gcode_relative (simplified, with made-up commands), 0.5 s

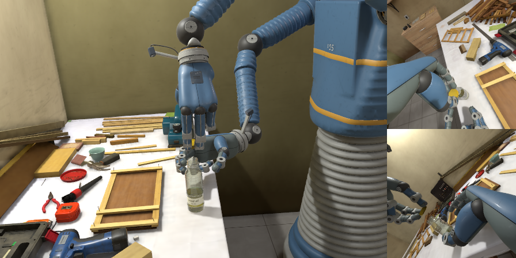R 737 340 111, 34 93 -13, 94 -34 0, 80, tips 27 22 198, 42 128 200, 11 128 199, -18 65 107. L 764 404 237, 2 -21 -98, 4 -98 21, 27, tips 26 -46 198, 42 -99 200, 10 -99 199, -19 -69 90. Camera 847 1406 632, -8 -94 -34, -99 11 -7

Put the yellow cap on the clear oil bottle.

T1 G91 G1 X-0.1 Y0.2 Z0.0 A0.0 B0.0 C0.0 S80.7
T2 G91 G1 X-1.4 Y15.6 Z-1.0 A-0.6 B0.8 C4.5 S12.5
